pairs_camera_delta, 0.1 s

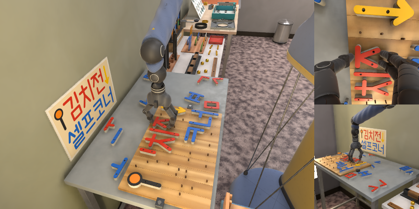R 17 80 998, 7 78 63, 95 15 -29, 70, tips 0 -47 176, 15 46 178, -15 46 178. Base. Camera 724, -5 -78 -62

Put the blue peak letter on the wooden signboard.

position x=-3 y=-16 z=-6 rotation rx=-0.1 ry=-0.6 rz=-0.5 grip=+1 thumb thumb_x=+0 thumb_y=-1 thumb_z=+0 index index_x=+0 index_y=+0 index_z=+0 middle middle_x=+0 middle_y=+0 middle_z=+0 | base forward=+0 left=+0 turn_left=+0.0
